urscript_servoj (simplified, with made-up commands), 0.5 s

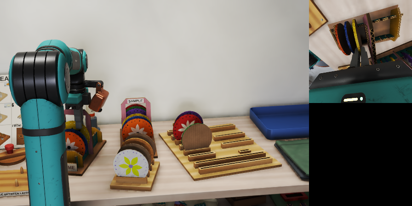R joints 1 2 102 0 76 104, 671 -16 135, 0 0 -100, 97 -26 0, 5. Camera -861 -190 716, 95 -6 -32, -7 -100 -3
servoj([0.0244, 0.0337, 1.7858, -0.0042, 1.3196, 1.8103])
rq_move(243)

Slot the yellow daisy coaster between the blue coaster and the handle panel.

servoj([0.0230, 0.0395, 1.8117, -0.0041, 1.2878, 1.8118])
rq_move(255)
